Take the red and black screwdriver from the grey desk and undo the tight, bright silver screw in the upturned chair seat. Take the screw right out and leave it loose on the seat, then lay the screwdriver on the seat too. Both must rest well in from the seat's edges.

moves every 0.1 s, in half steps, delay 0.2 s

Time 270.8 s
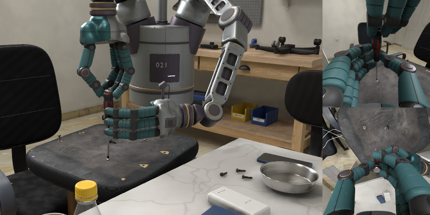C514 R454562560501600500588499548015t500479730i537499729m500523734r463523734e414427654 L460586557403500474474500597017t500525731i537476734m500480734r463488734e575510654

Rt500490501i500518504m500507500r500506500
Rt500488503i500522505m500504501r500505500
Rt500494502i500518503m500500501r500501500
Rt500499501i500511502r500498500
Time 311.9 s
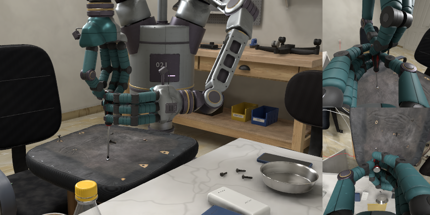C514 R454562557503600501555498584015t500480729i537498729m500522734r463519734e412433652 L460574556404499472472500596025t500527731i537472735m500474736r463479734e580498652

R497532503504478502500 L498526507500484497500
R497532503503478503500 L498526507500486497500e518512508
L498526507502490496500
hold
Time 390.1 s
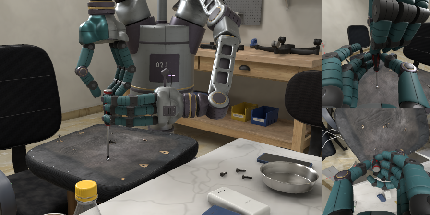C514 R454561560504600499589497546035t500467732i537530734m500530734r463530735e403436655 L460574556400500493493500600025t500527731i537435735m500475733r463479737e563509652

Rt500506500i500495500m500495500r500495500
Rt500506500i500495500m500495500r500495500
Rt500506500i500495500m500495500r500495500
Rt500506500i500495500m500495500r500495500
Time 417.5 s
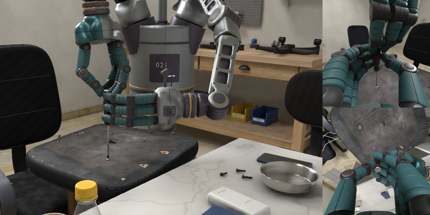C514 R453561560508600498592493538011t500486730i537502730m500525738r463524738e399436657 L460574556400500492492500600025t500528732i537473730m500475733r463480737e563509652

Rt500522489
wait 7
R488500495500502503500 L513510512
R489500497500500503500 L512510511
R492500497500500506500 L511510509
R493500498500500506500 L508510509
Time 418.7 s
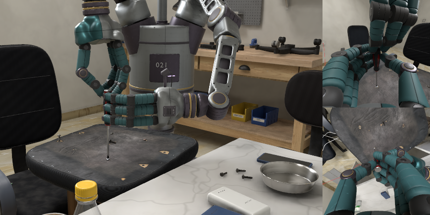C514 R453561560509600498592493540011t500486730i537502730m500525738r463524738e399436657 L460574556400499492492500600025t500528732i537473730m500476733r463480737e563509652

R493500498500498503500 L508510509
R494502500500498503500 L504510507
R496502501500498503500
R499500501500498503500 L505510506
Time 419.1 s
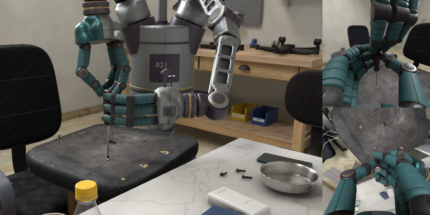C514 R453561560508600498591494542011t500486730i537502730m500525738r463524738e399436657 L460574556400500492492500600025t500529732i537473730m500476733r463480737e563509652

hold
L504510507
L504510507
hold
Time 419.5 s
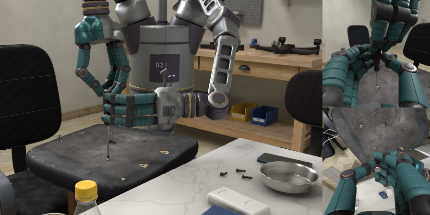C514 R453561560508600497590494543011t500486730i537502730m500525738r463523738e399436657 L460574556400500492492500600025t500529732i537474730m500476733r463480737e563509652

R499502501501498501500 L504510507500498497500
R499508501501492501500 L504512507500494497500
R497512500500484500500 L504514507500490497500
R497516500500482500500 L504514507500488497500e527478497
R497518500500482500500 L502514509500490497500
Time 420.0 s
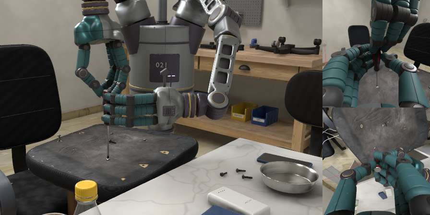C514 R453561560509600498587493548011t500486730i537502730m500525738r463523738e399437657 L460574556401500489489500599025t500529732i537474730m500476733r463481737e567506652

L502514509500494497500
hold
hold
hold
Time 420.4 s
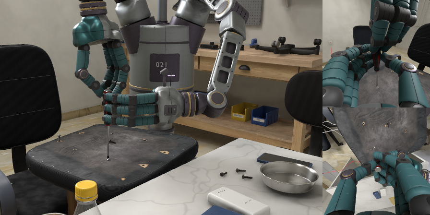C514 R452561559510599498584492554010t500487730i537502730m500525738r463523738e398439657 L460574556401499483483500599025t500529732i537473730m500476733r463481737e571502651

R497520503501490501500 L501514507500494497500
R496524501501482501500e499538490 L501516507500488497500
R496528501503480500500e502542487 L502516509500486497500
R497532503503480500500 L502518509502486496500
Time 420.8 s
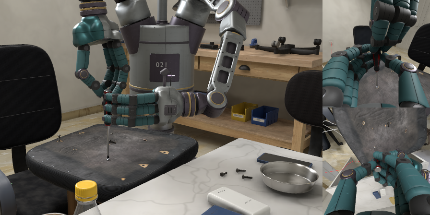C514 R452561559511599498582492557010t500487729i537502730m500525737r463523738e397440657 L460574556402499481481500598025t500529732i537473730m500476733r463481737e574500651

R497532503501480501500 L501518507502486496500
R497532503501480501500 L501518507500488497500
L500518506499492496500
hold
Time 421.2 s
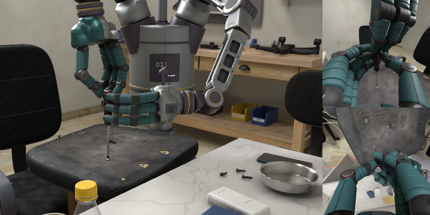C514 R452562559514599499574491567009t500487729i537502730m500525737r463523738e396443657 L460574556404499471471500596025t500529732i537473730m500476733r463481737e581497652

hold
R498534504501488504500 L500518506500494497500
R497538505503480503500 L501520507500488497500
R497542505503478503500 L501520507500486497500
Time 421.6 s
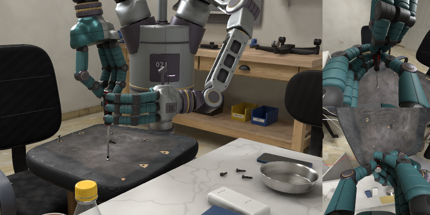C514 R452562558514599499572490568009t500488729i537502730m500525737r463523738e395444657 L460574556405499469469500595025t500529732i537473730m500476733r463481737e582497653

R496544504503478503500 L501520507502486496500
R496544504504478504500 L500520506502486496500
R496544504503478506500 L500520506500486497500
L501522504500490497500
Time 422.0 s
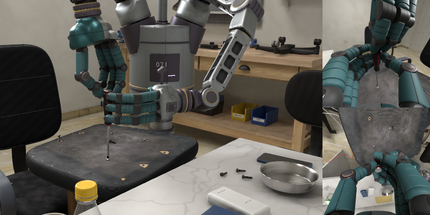C514 R451562558517599501563489577009t500489728i537502730m500526737r463524738e396447656 L460574557408499460460500592025t500529732i537473730m500476733r463481737e588497654

hold
hold
R497546505503484506500 L501522504502492496500
R497550505503478506500 L500524506502488496500
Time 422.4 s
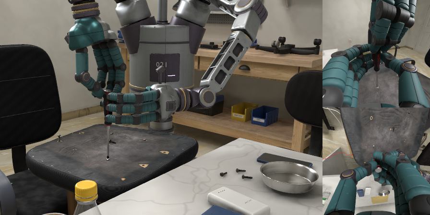C514 R451562558517599501561489579009t500489728i537502730m500526737r463524738e395447656 L460574557410499457457500590025t500529732i537473730m500476733r463481737e590498655

R497552505503476506500 L500524506502486496500
R497554505502476509500 L500526506502486496500
R497554505502476509500 L500526506502484496500
R497554505502476509500 L500526506502486496500
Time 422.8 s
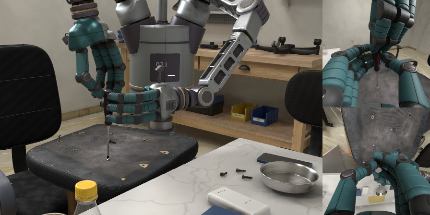C514 R451562557519598502554488583008t500490727i537502730m500526737r463524738e396449655 L460574557413499451451500587025t500529732i537473730m500476733r463481737e594501658

R495554507502480509500
hold
L500526503502496496500
hold
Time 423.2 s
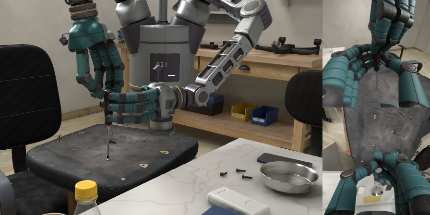C514 R452562557519598504548487587008t500490727i537502730m500526738r463524738e397451654 L460574557416499446446500584025t500529731i537473730m500476733r463481737e597503659

hold
R495556507501482510500 L500528503502492496500
R495558507501478510500 L498530504502488496500
R495560507501476510500 L497530505502486496500
